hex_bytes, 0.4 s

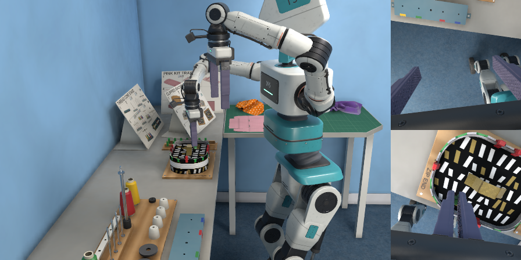R -33 650 1649, 1 100 1, -16 -1 99, 7. L 63 327 1197, 0 100 0, -18 0 98, 128. Base. Camera 790, -1 34 94, 100 4 0

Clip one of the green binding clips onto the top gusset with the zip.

8865A589080D7FD756FFF800800800800800800000800800800
